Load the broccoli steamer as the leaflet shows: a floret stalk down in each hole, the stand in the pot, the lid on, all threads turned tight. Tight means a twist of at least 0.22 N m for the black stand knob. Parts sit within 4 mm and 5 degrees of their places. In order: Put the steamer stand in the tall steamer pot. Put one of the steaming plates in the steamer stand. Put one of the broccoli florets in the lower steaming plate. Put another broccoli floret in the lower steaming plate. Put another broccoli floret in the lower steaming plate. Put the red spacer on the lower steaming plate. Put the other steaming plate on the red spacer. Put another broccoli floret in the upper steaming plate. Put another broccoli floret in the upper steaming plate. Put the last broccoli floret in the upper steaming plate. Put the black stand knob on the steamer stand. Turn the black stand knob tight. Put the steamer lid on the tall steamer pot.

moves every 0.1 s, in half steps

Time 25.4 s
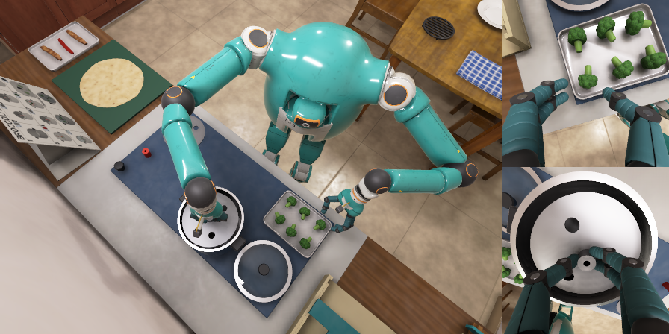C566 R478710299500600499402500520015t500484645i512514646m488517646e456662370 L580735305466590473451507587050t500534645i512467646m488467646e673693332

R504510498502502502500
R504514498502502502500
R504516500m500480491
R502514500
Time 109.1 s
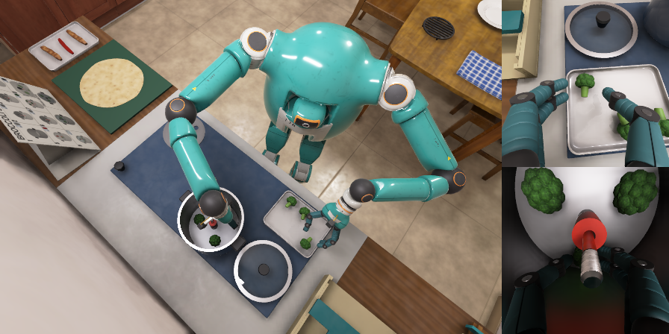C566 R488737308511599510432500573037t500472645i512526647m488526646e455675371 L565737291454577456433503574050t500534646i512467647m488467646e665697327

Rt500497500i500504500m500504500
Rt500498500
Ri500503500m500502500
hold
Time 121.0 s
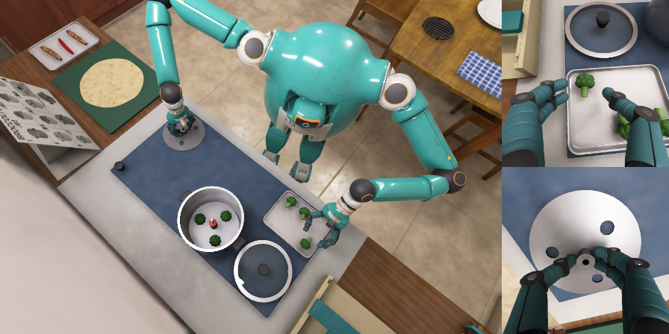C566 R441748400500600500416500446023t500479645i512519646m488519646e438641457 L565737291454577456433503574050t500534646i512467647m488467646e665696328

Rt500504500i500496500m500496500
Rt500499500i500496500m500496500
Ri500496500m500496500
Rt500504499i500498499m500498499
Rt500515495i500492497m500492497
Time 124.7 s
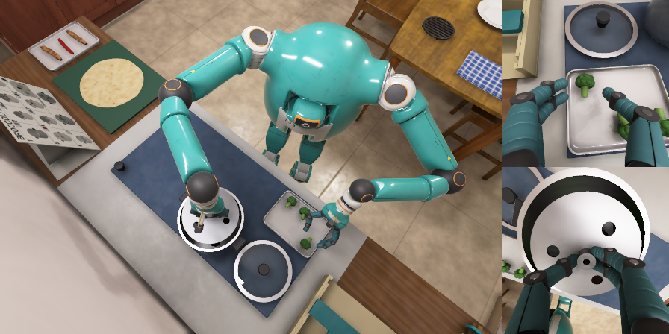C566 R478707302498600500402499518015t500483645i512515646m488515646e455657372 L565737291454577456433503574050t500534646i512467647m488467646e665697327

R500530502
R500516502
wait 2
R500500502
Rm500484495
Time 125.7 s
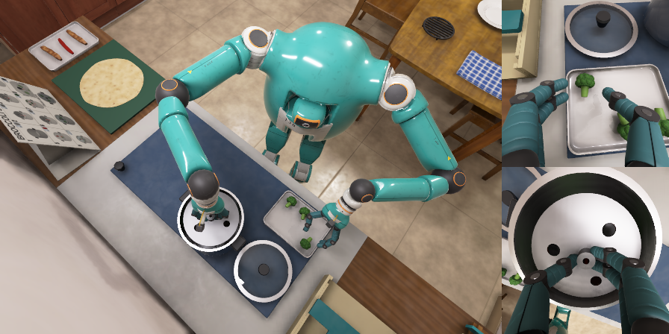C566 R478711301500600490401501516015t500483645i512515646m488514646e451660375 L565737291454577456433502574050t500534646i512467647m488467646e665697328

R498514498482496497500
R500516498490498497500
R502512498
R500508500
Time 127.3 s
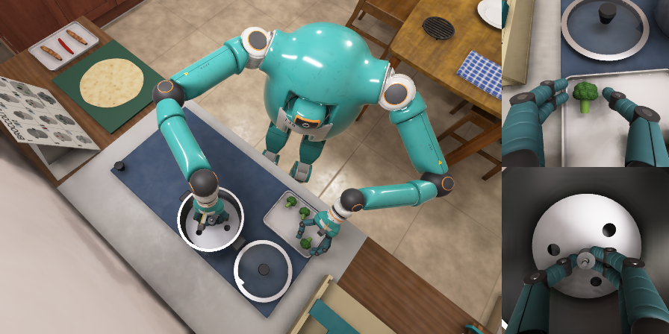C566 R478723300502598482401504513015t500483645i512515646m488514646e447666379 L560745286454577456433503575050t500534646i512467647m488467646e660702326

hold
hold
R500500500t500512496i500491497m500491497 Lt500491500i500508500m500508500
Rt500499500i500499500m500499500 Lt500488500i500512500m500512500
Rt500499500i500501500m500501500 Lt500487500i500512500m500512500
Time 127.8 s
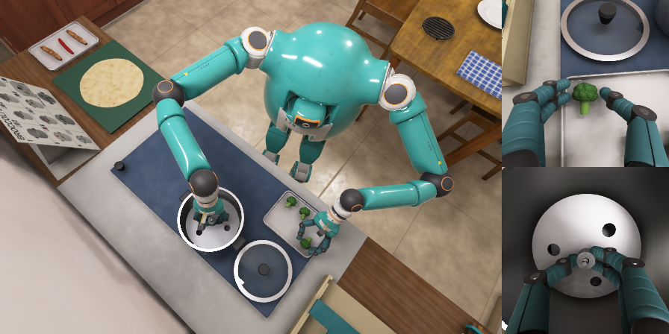C566 R478723300502598481401504513016t500482646i512515647m488515646e447667379 L559745286454577456433503575038t500528646i512473647m488472647e659702326

Rt500498500i500503500m500503500 Lt500499499i500503500m500503500
Rt500498500i500504500m500504500 Lt500497498
Rt500493500i500509500m500509500 L500502500t500493497i500501499m500505498
Rt500491500i500510500m500511500 Lt500490497i500503498m500507497
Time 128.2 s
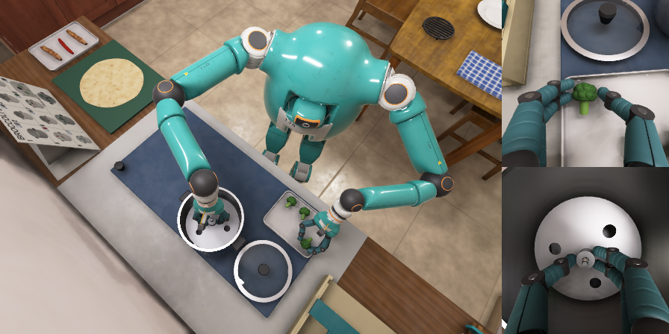C566 R478723300502598481401504513025t500478646i512520647m488519647e447666379 L559745286454577456433503575034t500526645i512476647m488473647e660702326

hold
Lt500491498i500505499m500509498
Lt500493499i500503500m500508499
R500490500 L500492500t500495499i500502500m500507499
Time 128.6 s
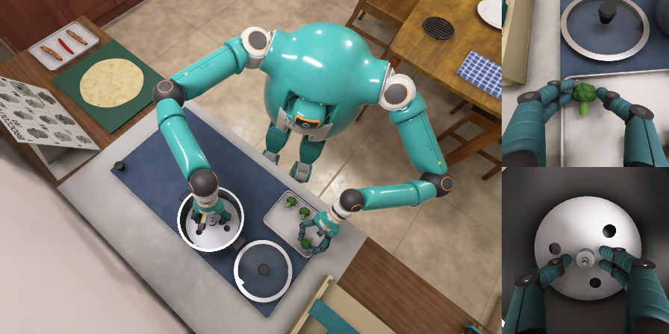C566 R478723300502598481401504513040t500471646i512528647m488528647e447666379 L559746286454577456433503575033t500525645i512477646m488473646e659702327

R500474500 L500480500
R502448502500500498500t500493500i500507500m500507500 L500454498500506504500
R504424504500502494500 L500430500501518512500
R507412509499506486500 L493420508503530520500
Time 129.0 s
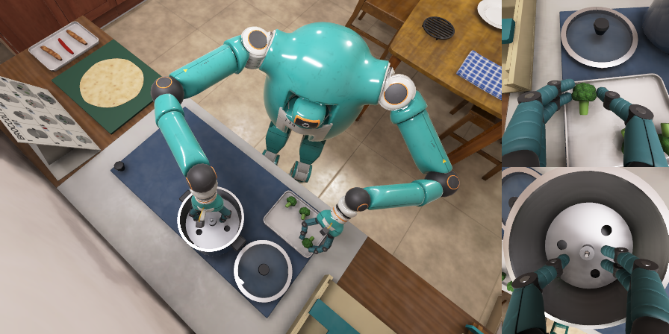C566 R478712300504598481401506514049t500466646i512532647m488532647e447662380 L559737285449576459438500578033t500525645i512477646m488473647e662697326

R515416515498508476500 L478424522502544530500
R524430528498510470500 L457434537499550536500
R537450541500510468500 L440448550499552540500t500494498i500503499m500508498
R548468552501510466500 L427460561497552544500i500502499m500507498
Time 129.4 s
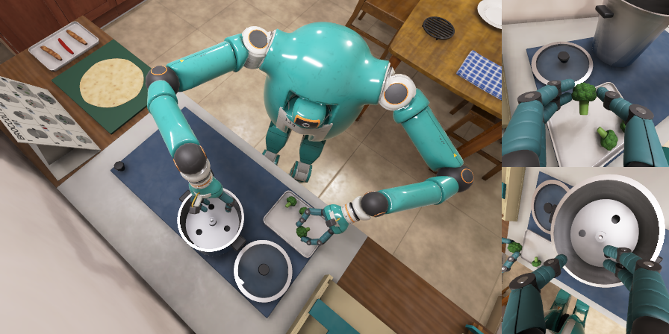C566 R484697306522595479406526521054t500464646i512534647m488535647e443658385 L550722294422560483470488595033t500525645i512477646m488473647e667692327

R556480558503508466500e471504546 L425464563497548546500m500508498
R558482560503508466500 L425464563494546548500t500493498i500503499
R560482561503510466500 L425464563492544548500i500502500
R556486556503508466500 L423464562492542550500
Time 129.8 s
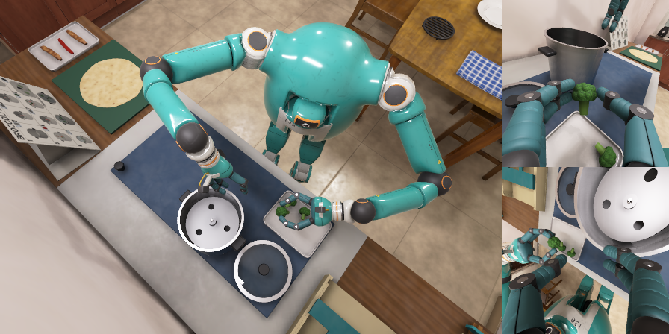C566 R497693319543588478417548528054t500464646i512535647m488535647e437660395 L534713308405529512508487599033t500525645i512477646m488473646e658707328

R551492548502506470500 L423466562492542550500
R542502533501504480500 L434472553495536544500i500503499
R529512514501502490500 L451478540495526534500
R520518499 L472486524497516520500
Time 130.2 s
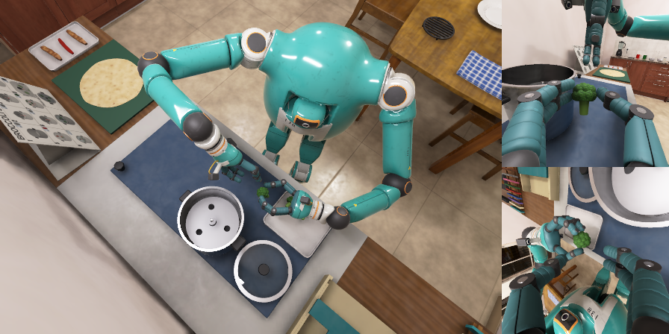C566 R507692326555580477426560531054t500464646i512535647m488535647e435662401 L519706320407499536536498593033t500525645i512477646m488473646e638725333

R512516495500500498500 L489494509
R506510496 Lt500494499i500501500m500507499
L500502500500500500500
hold
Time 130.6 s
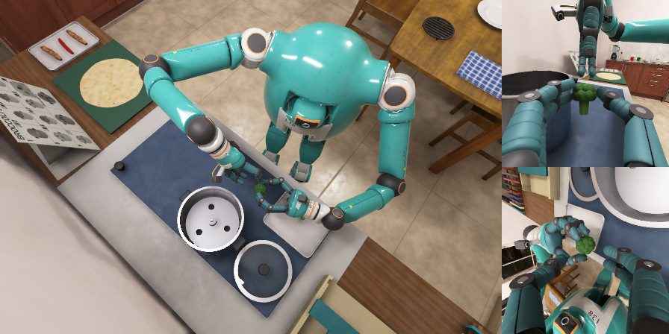C566 R508695326556580477427560531054t500464646i512535647m488535647e435664400 L518705321408496539539500592033t500525645i512477646m488473647e635726333

R500500500 Lm500507498
L500500500
R502504498
R506510494502498500500
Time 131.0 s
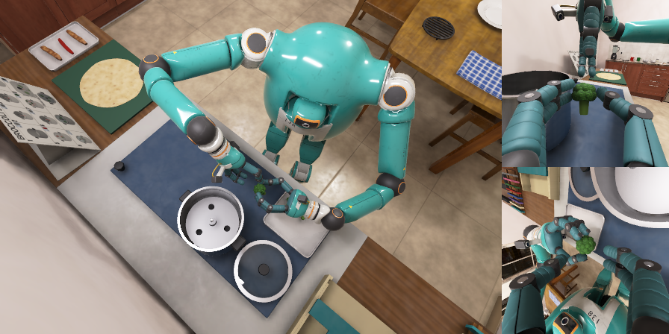C566 R508695325556580477427560531054t500464646i512535647m488535647e435664400 L518705321408496539539500592033t500525646i512476646m488473646e635726334

R511518489
R515526485502498498500
R519530487
R519528491502500500500
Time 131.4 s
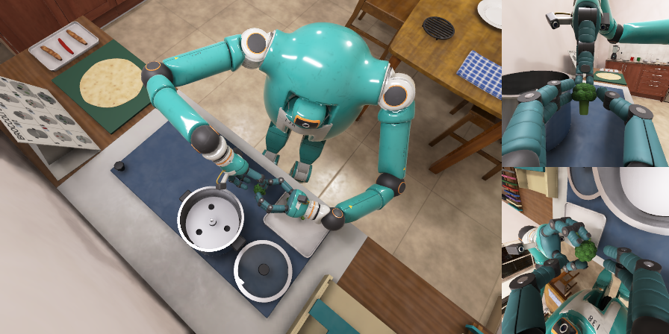C566 R512700323557580479427560531054t500464646i512535647m488535647e437667396 L518706321408496539539500592033t500525646i512476646m488473646e635726334

R516522495
R512516497
R508510499
hold
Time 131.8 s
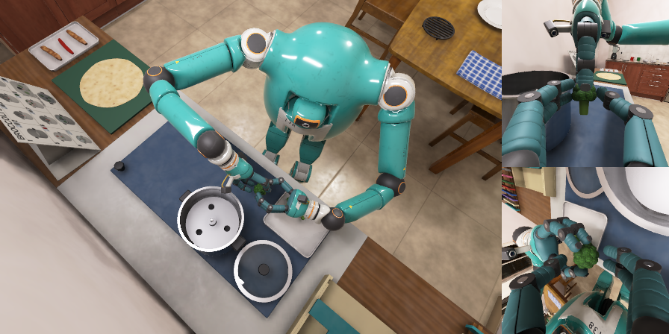C566 R514704322556580479426560531054t500464646i512535647m488535647e438669394 L518705321408496539539500592033t500525646i512476646m488473646e635726333

R500502500
Rt500505500i500496500m500496500
Rt500513500i500488500m500488500
Ri500488500m500488500
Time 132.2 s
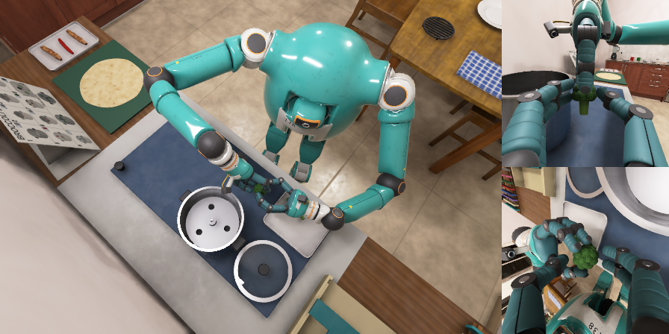C566 R514704322556580479426560531045t500468646i512531647m488531647e438669394 L518705321408496539539500592033t500525646i512476646m488473646e635726333

Rt500512500i500487500m500488500
Rt500503499i500499499m500500499
Rt500506498i500497499m500498499
Rt500509496i500494497m500496498
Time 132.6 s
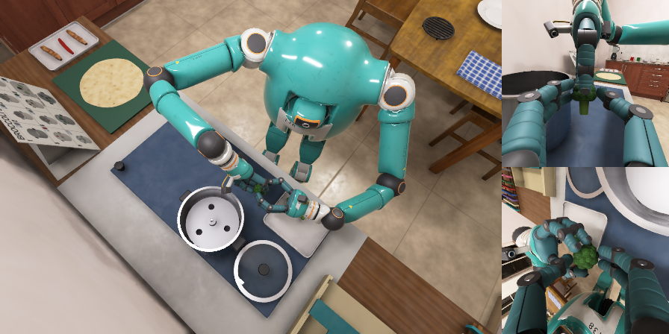C566 R514704322556580479426560531036t500473646i512527647m488527647e438669394 L518705321408496539539500592033t500525646i512476646m488473646e635726334

Rt500510496i500492497m500494498
Rt500510497i500491498m500492498
Ri500492498
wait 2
Lt500497499i500501500m500504499
Lt500499500i500501500m500501500
Lt500501500i500498500m500499500
Lt500503500i500497500m500497500
Lt500504500i500496500m500496500
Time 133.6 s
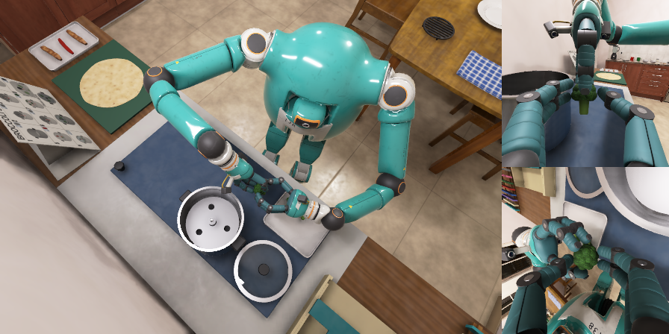C566 R514704322556580479426560531034t500474645i512525646m488526646e438669394 L518705321408496539539500592038t500528646i512474646m488470647e635726333

Lt500508500i500492500m500493500
Lm500496500
Lm500499500
hold
hold
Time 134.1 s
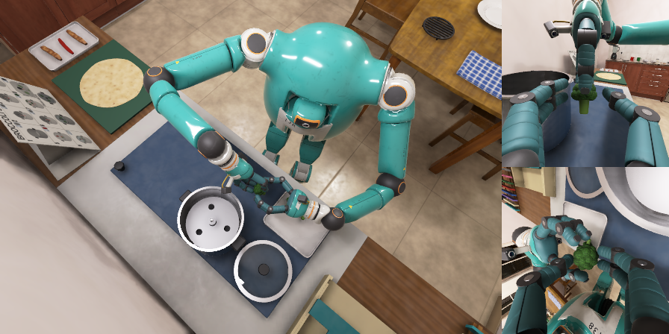C566 R514704322556580479426560531034t500474645i512525646m488525646e438669394 L518705321408496539539500592051t500534646i512467646m488466647e635726334

R496494502 L510500497
R488484503 L527500490
R472472496504504504500 L545504483503498492500
R451462480509510513500 L560508480509496481500
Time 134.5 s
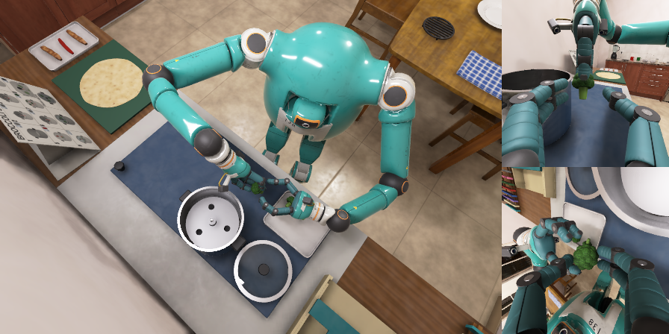C566 R511701322555581479426559533034t500474645i512525646m488525646e437667394 L523706319408498538538498592051t500535646i512467646m488467647e640725334

R435458463514518523500 L562510480517494463500
R424460448518524529500 L553514488524492444500
R418470440520528532500 L545516493531488432500
R415484436520530534500e542454449 L540520495534484426500
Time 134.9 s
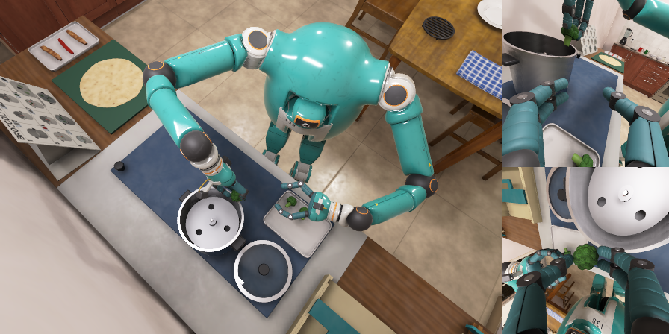C566 R495693312535592483423539551034t500474645i512525646m488525646e442657387 L535710316410527534526470592051t500535646i512467646m488467647e654708327

R413498433517530535500 L540520497531478428500
R413506433513530537500 L540518497527470430500
R420524440513530537500 L540522497525464430500
R436532449509530535500 L538520497521460431500
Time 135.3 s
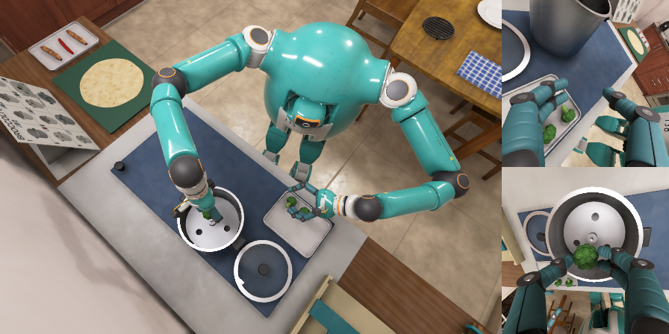C566 R476694299507599490431512571034t500474645i512525646m488525646e453651375 L545715315428564527484448584051t500535646i512467646m488467647e658685320

R458544467506524527500 L538520497517456433500
R481552485505514518500 L538522497513452435500
R494550494501506510500 L536522499509448438500
R498540498500502504500 L536522499502444440500
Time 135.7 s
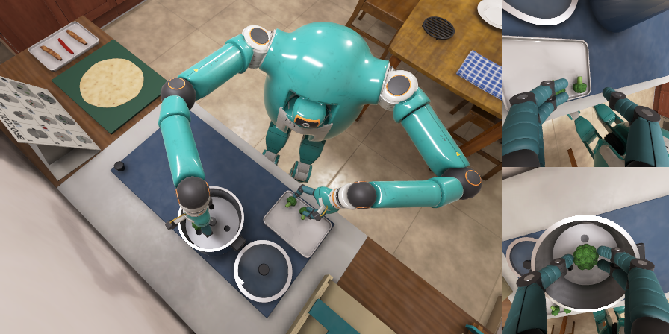C566 R470704294492600494439500579034t500474645i512525646m488525646e457654370 L554721314459590514435461565051t500535646i512467646m488467647e652671315

R500528500 L534524499498446444500
R500514500 L528530498498454452500
L520538497499466466500
L510544501499482482500
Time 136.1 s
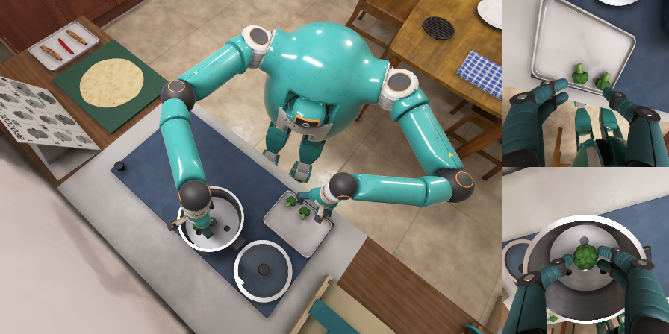C566 R470708294492599494439500579034t500474645i512525646m488525646e457656370 L561727313490599503408490538051t500535646i512467646m488467647e642667312

L502540500500492494500
L500532500
L500520500500500500500
hold
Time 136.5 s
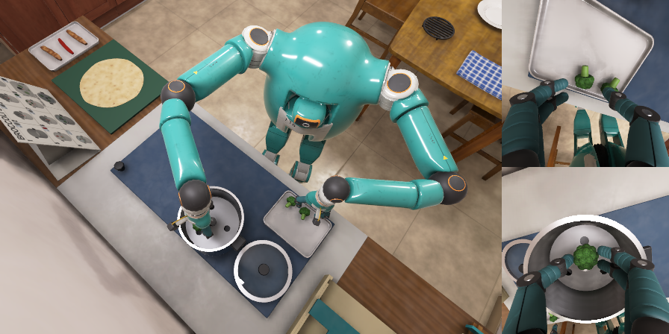C566 R470708294492599494439500579034t500474645i512525646m488525646e457656370 L562734313493600503407493535051t500535646i512467646m488467647e641671311

hold
hold
R498508498 L500510500
R496516496 L500522500
R495528492 L498536500
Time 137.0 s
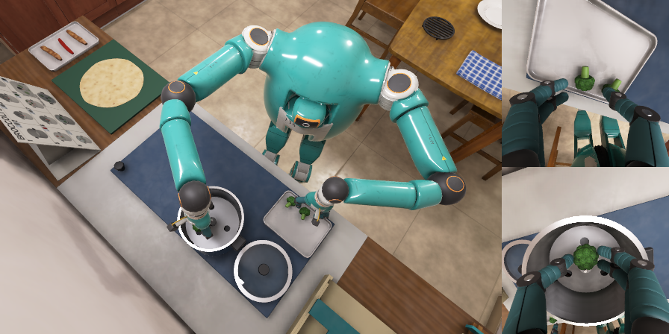C566 R469710294492599494439500579034t500474645i512525646m488525646e457656370 L562737313493600503407493535051t500535646i512467646m488467647e640672311

R495534490 L498542500
R495534492 L498538500500498500500
R494530496 L500528500
R496530498 L500518500
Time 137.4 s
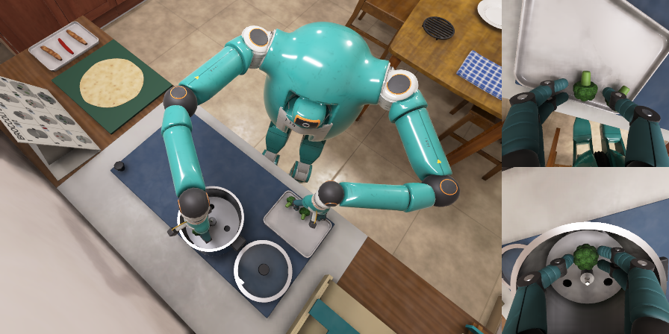C566 R468717292492599494439500579034t500474645i512525646m488525646e458660369 L561744313493600503406493535051t500535646i512467646m488467647e640676312

R498528498 L498510500
R500520498
R500514500
R500508500
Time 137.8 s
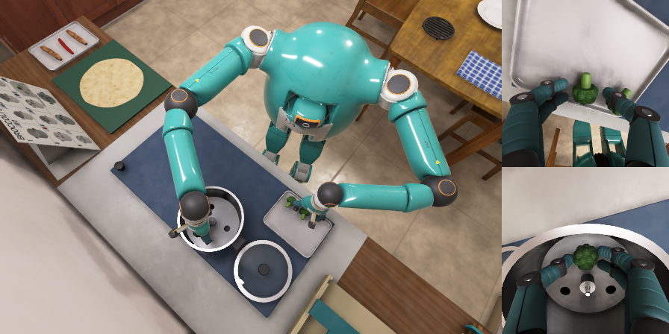C566 R468721292492599494439500579034t500474645i512525646m488525646e458662368 L561746313493600503406493535051t500535646i512467646m488467647e639677312

hold
R500500500
hold
Rt500507499i500494499m500495499 Lt500495500i500504500m500504500
Rt500502500i500498500m500498500 Lt500487500i500512500m500512500
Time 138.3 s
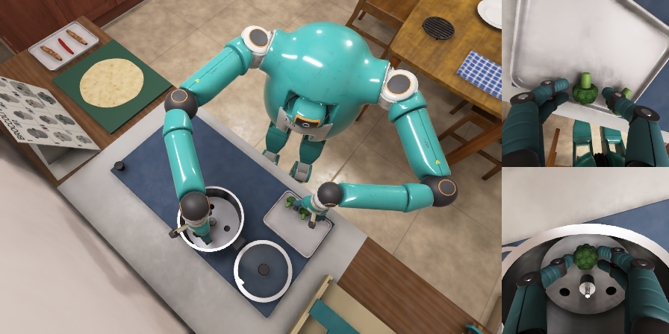C566 R468722292492599494439500579034t500474646i512526647m488525646e458663368 L561746313493600503406493535047t500532646i512469647m488469647e639677312

Rt500499500i500501500m500501500 Lt500487500i500512500m500512500
Rt500498500i500502500m500502500 Lt500492500i500511500m500511500
Rt500497500i500503500m500503500 Lt500498499i500498500m500502499
Rt500496500i500504500m500504500 Lt500495497i500498499m500504498
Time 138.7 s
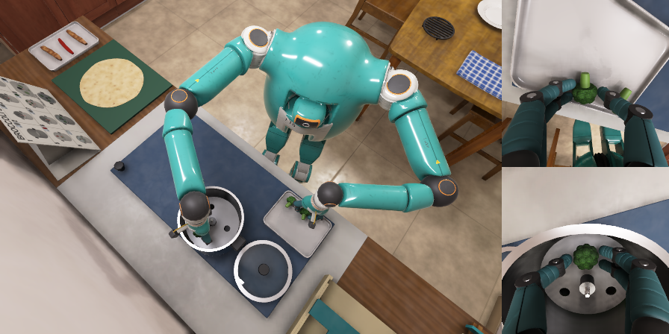C566 R468722292492599494439500579040t500471646i512528647m488528647e458663369 L561745313493600503406493535034t500527646i512477647m488473648e639677312

Rt500496500i500504500m500504500 Lt500492496i500500498m500506497
hold
Lt500492498i500505499m500511497
hold
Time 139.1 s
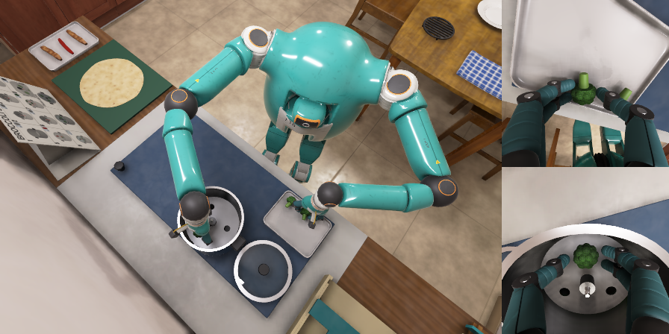C566 R468722292492599494439500579046t500468646i512531647m488531647e458663369 L561746313493600503406493535032t500524645i512477645m488472647e639677312

R500496500 L500498502
R500480500 L500484502t500495499i500501500m500509498
R500458500t500496500i500504500m500504500 L500466500500498502500
R504430504498496494500 L502442498505484508500e520466501
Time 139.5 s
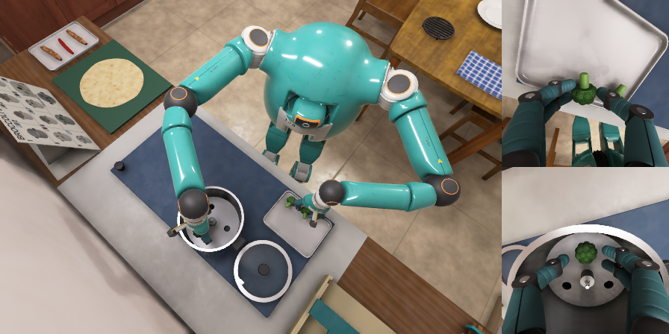C566 R468715292492599494439500579050t500466646i512533647m488533647e458660369 L561741313492600503406491533032t500525645i512478646m488473646e640675312

R509410511495488486500i500503500m500503500 L500424500513468515500m500508499
R520408524492480479500 L484418503522450522500
R535424537490476473500 L463426507530438526500
R550452552488474471500 L439440512536432527500
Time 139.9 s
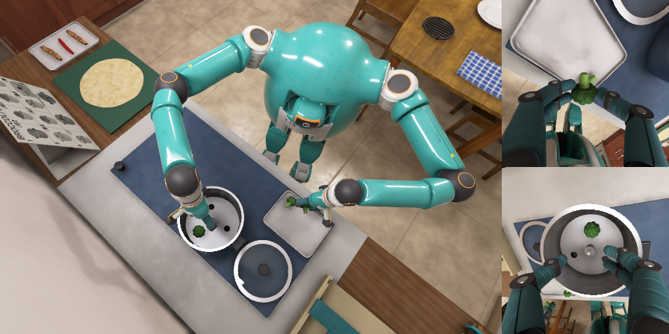C566 R474698297510599487429517568054t500464646i512535647m488535646e452654375 L555724314472595513404473491032t500525645i512478646m488473647e646670313

R563472565484474471500 L423450514542432527500
R571482571482474469500 L413454516548432526500
R575484574482474469500 L411456515550434524500t500493499i500502500m500509498
R575486574482474471500 L411456515557438520500t500492498m500510497
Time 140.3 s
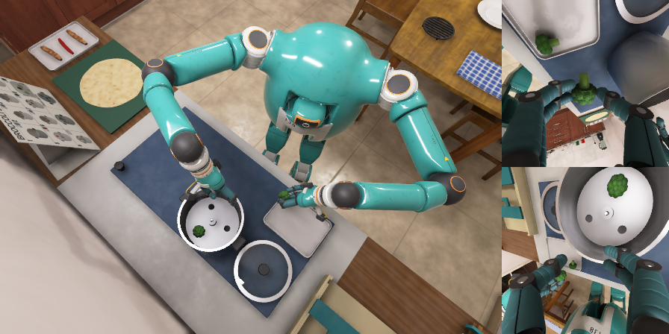C566 R490693313534591478424541550054t500464646i512535647m488535646e441657389 L536714318447581524428471437032t500525645i512478646m488473647e642673312

R575488572484474471500e467514560 L413456516561444519500i500503499
R569492565486476473500e474512552 L419458514559450518500
R560498553488480477500 L431464513551456516500
R546508529493486483500 L455478509533472508500
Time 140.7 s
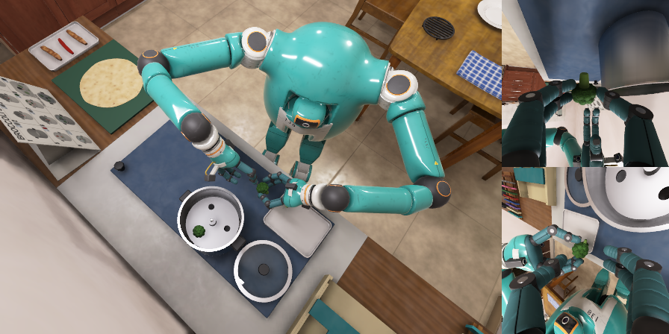C566 R505692325553581476426558533054t500464646i512535647m488535646e435660400 L519705321428563531458497410031t500525645i512479645m488473647e635679311

R529516510497494492500 L478490504518486505500t500493498i500501500m500509498
R518518499 L492498501t500495499i500499500m500508498
R510514497
Li500501500
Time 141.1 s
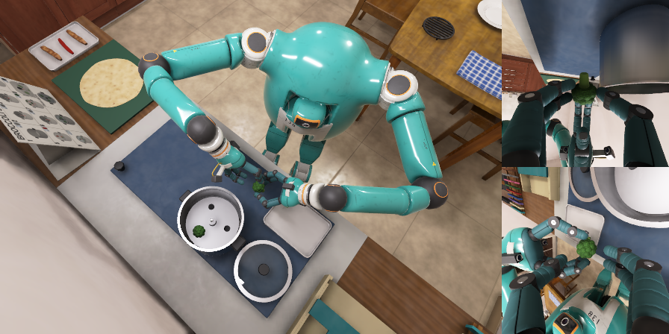C566 R508695326555580476426560531054t500464646i512535647m488535646e435662400 L517704322426560531461500408032t500525646i512478646m488473647e634680311

hold
R500502498
hold
hold
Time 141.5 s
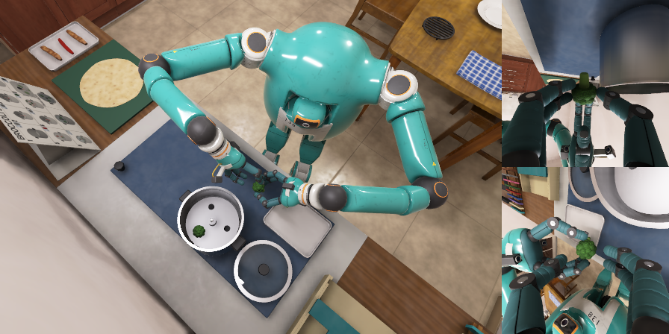C566 R508695325555580476426560531054t500464646i512535647m488535646e435663400 L517705322426560531461500408032t500525646i512478646m488473647e634680311

R504504500500498500500
R508510501
R512520497502498498500
R514524495
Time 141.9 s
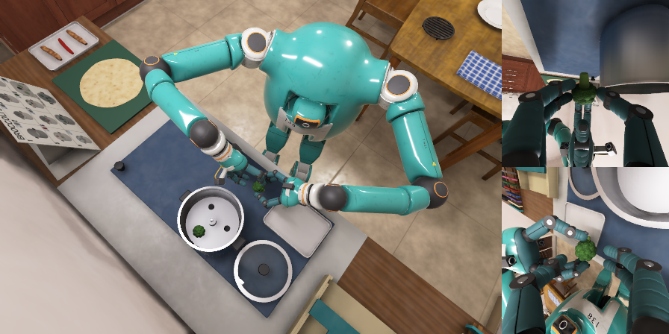C566 R510698325556580478427560531054t500464646i512535647m488535646e435664399 L517705322426560531461500408032t500525646i512478646m488473647e634680311

R517524493
R516522495 L500498500
R512518497
R508510497
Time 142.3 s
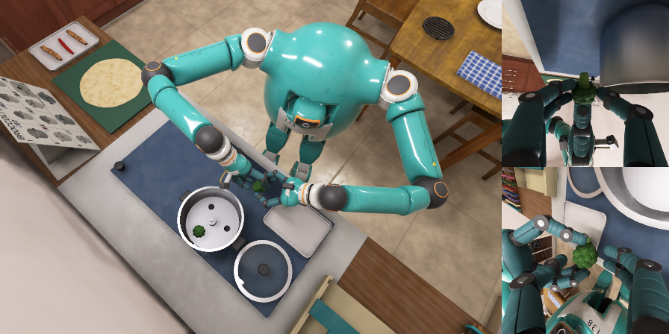C566 R513702324556580478427560531054t500464646i512535647m488535646e436666396 L517704322426560531461500408032t500525646i512478646m488473647e634680311

R504506498
hold
hold
Rt500505500i500496500m500496500
Rt500512500i500488500m500488500
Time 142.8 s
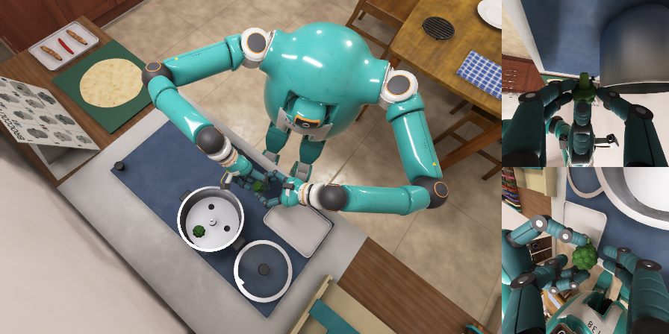C566 R514703324556580478427560531050t500466646i512533647m488533647e437667396 L517704322426560531461500408032t500525646i512478646m488473647e634680311

Rt500513500i500488500m500488500
Rt500512500i500487500m500488500
Rt500502499i500500499m500501500
Rt500505497i500498498m500499499
R500500500t500509496i500495497m500497498
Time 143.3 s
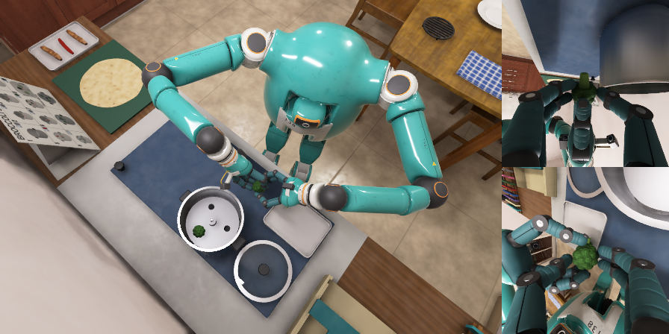C566 R514703324556580478427560531037t500473646i512527647m488526647e437667396 L517704322426560531461500408032t500525646i512478646m488473647e634680311

Rm500495498
Rt500510498i500493499m500494499
Rm500494499
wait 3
Lt500497499m500504499
Lt500499500i500501500m500501500
Lt500501500i500498500m500499500
Lt500503500i500497500m500497500
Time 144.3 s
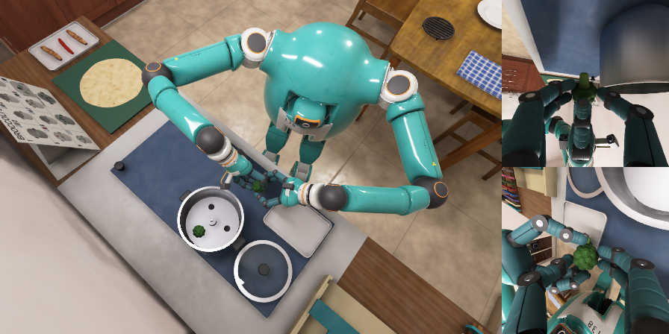C566 R514703324556580478427560531034t500474646i512526647m488526646e437667396 L517704322426560531461500408034t500526646i512478646m488472647e634680311

Lt500504500i500495500m500496500
Lt500508499i500491500m500493499
Lm500496500
Lt500504500i500494501m500498500
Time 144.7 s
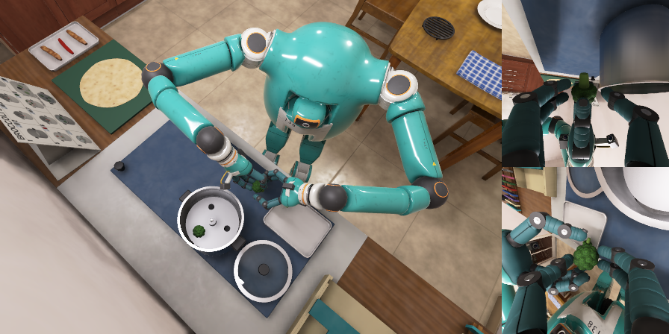C566 R514703324556580478427560531034t500474646i512526647m488526646e437667396 L517704322426560531461500408048t500533645i512470646m488466647e634680311

hold
hold
R496494502 L508494497i500499500
R488482503500500502500 L523482492
